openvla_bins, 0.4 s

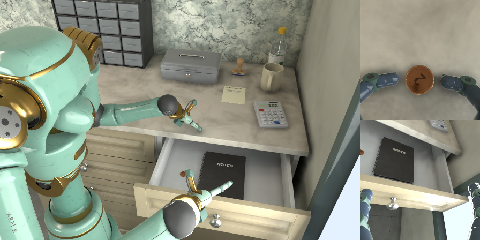R 69 157 710, 42 -13 90, 85 -29 -45, 83, tips 0 -50 96, 0 49 97. L 58 18 1085, 56 37 74, 54 51 -67, 33, tips 0 22 84, 0 -22 84. Camera 1562, 0 -80 -60

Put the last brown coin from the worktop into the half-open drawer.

128 128 128 128 128 128 255 128 128 128 128 128 128 128 127 127 128 128 128 79 128 123 128 128 132 128
